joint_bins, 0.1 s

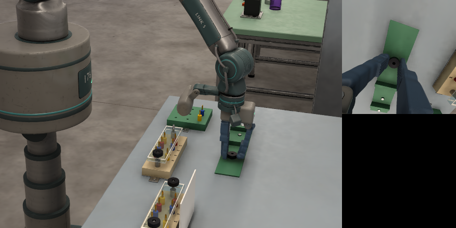R joints 27 65 75 0 40 -109, 621 -300 18, 0 0 -100, -99 13 0, 25. Torso joints 313. Camera 601 -1638 752, -9 90 -43, 99 11 3

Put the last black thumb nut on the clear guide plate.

128 121 133 128 130 119 57 128
